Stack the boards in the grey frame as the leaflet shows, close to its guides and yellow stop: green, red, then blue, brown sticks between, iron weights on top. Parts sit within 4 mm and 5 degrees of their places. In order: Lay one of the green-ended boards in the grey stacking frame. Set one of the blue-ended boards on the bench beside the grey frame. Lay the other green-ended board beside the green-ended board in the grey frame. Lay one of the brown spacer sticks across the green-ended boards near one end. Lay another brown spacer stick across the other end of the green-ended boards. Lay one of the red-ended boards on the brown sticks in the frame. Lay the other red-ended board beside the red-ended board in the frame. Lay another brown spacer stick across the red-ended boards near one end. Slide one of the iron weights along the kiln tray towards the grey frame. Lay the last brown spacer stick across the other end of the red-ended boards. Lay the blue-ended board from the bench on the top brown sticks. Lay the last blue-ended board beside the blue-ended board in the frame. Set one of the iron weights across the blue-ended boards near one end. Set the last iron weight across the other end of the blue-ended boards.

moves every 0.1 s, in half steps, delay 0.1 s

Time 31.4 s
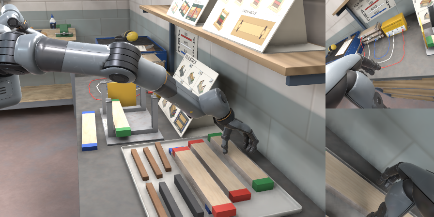C521 R566644523500600499596500528065t517507624i527588625m506589625r484589621e474554474 L355587660500600501432501426096t517513622i529394623m506393625r482393621e270583601

R500524500t500498500i500500499m500500499
R500516500i500501500
R500508500i500502500m500501500
hold
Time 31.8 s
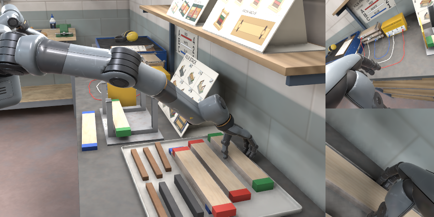C521 R566649523501600499596499527066t517506624i527588625m506588624r484589621e473558476 L355587660500600501432501426096t517513622i529394623m506393625r482393621e270583601

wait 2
Rt500504500i500495500m500495500r500495500
hold
Rt500504500i500495500m500495500r500495500
Rt500504500i500495500m500495500r500495500
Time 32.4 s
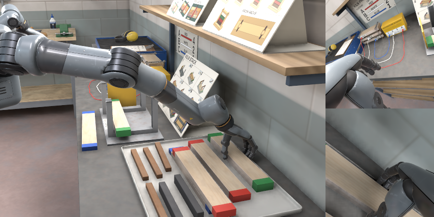C521 R566649523501600499596499527059t517509624i527584625m506585624r484585621e473558476 L355587660500600501432501426096t517513622i529394623m506393625r482393621e270583601

Rt500504500i500501500m500495500r500495500
Ri500501500m500495500r500495500
Rt500507500i500496500m500499500r500499500
Rt501524497i499486499m500495499r500497500
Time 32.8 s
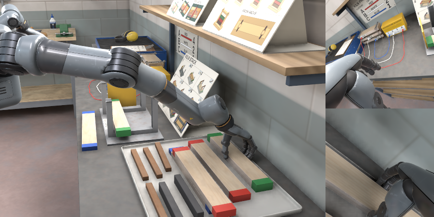C521 R566649523501600499596499527056t517510624i527584625m506581625r484581621e473558476 L355587660500600501432501426096t517513622i529394623m506393625r482393621e270583601

Rt503539491i498478497m500491498r500495499
Rt504542489i498478496m500489498r500494499
Rt504542488i498475495m500486497
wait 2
Rm500486497
hold
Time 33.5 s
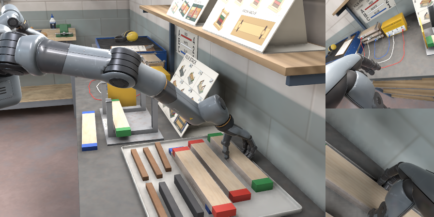C521 R566649523501600499596499527052t517513624i527581625m506581624r484581621e473558476 L355587660500600501432501426096t517513622i529394623m506393625r482393621e270583601

hold
R500488500
R499470498
R488448494
R465428484
R442422474e482430422
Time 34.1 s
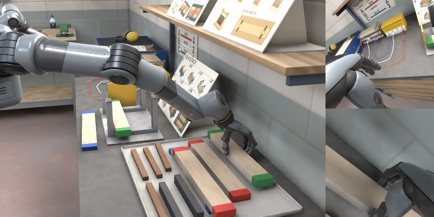C521 R564641522501600499596499527052t517513624i527581625m506581624r484581621e473550467 L355587661500600501432501426096t517513622i529394623m506393625r482393621e270583601

R424428471e470430417
R412438475
R405442483
R407444501500500503500
